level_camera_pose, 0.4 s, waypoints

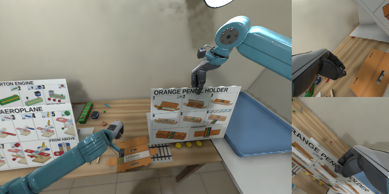R 228 265 342, 3 91 -40, -6 41 91, 0, tips 16 39 124, 22 51 125, 3 52 125. L -138 496 262, 1 99 17, -12 17 -98, 2, tips 15 -38 125, 21 -56 125, 4 -56 125. Base. Head 3 41. Camera 569, 0 66 75, 100 0 0
R557566336503591460494541591000t500500500i500500500m500500500 L466624316501599517488517402002t500500500i500500500m500500500 B500500500 E500500

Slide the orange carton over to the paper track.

R560571346502591459494541591001t505531484i497478488m501490495 L466624315501599517488517402002t500501500i500501500 B500501500
